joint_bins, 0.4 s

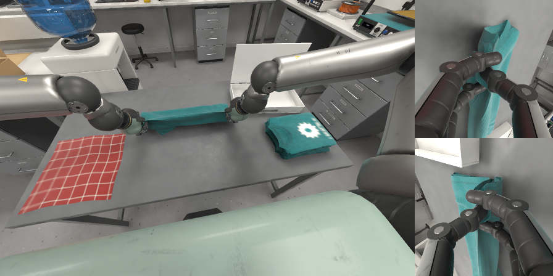R joints 114 45 -119 128 -64 -29 -12, 557 -204 858, 59 -1 -81, -81 -1 -59, 0, tips 0 -4 142, 23 -11 140, 0 11 148, -23 -3 143. L joints 114 46 -118 128 -65 -28 -12, 557 202 865, 59 -1 -81, 81 0 59, 0, tips 0 3 144, 23 12 140, 0 -14 149, -23 0 144. Torso joints 603. Base. Head -10 55. Camera 126 -12 1318, 56 -10 -82, -17 -98 0

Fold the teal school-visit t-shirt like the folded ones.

119 128 119 145 130 99 140 0 128 128 128 128 128 128 128 128 128 128 128 128 119 126 117 143 131 98 142 0 128 128 128 128 128 128 128 128 128 128 128 128 127 128 128 128 128 128
